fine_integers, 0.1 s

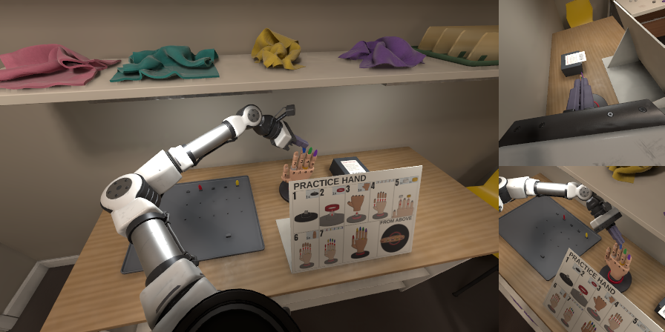R 733 -283 267, -3 -87 -50, -100 3 0, 1. Base. Camera 252 -13 629, 73 -12 -67, -16 -99 0
73265,-28253,26657,15518,-16015,8941,69,0,0,0

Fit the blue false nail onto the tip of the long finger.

73361,-28268,26257,15536,-16001,8955,0,-11,4,0
